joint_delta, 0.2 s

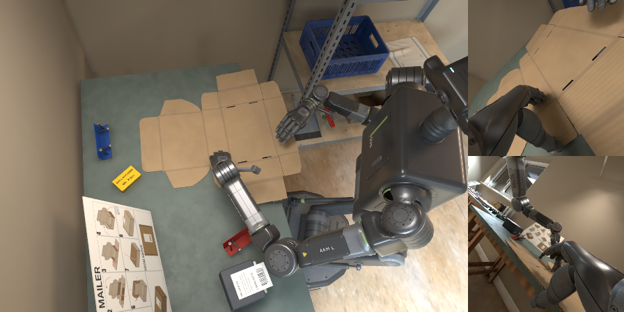R joints -24 14 16 114 99 -72 -84, 281 -161 860, 32 63 -71, 32 64 70, 89, tips 14 -5 124, 21 99 125, 4 99 125, -12 100 122, -28 100 105. L joints 47 21 -58 79 64 -62 -29, 487 23 820, -1 4 -100, -33 94 5, 90, tips 15 6 124, 21 -99 125, 4 -99 125, -12 -100 122, -28 -100 105. Torso joints 342. Base. Camera 429 549 1960, 3 -47 -88, -97 -23 9

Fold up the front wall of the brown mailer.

R520526506577490514607500t499500500m500500500r500500500l500500500 L501495493490495493504502t500500500i500501500m500495501r500500500l500500500 B500500500
